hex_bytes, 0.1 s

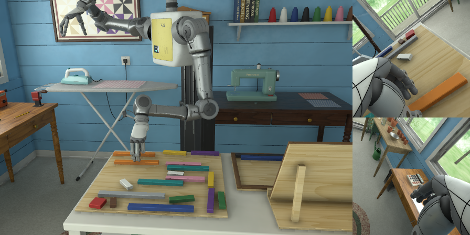R -573 58 1718, 0 100 0, -84 0 -54, 104, tips 9 -10 133, 25 112 135, 7 113 135, -11 113 131. L -179 560 1169, 1 100 0, 6 0 100, 28, tips 15 -28 134, 25 -73 135, 7 -73 135, -11 -44 71. Base. Camera 604, -1 31 95, 100 2 0

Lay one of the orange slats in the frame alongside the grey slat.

8047FB7FD8008008000008008008008008008008008008008008008008087FD7FF800800800BAF800800800800800800800800800800800800800800800
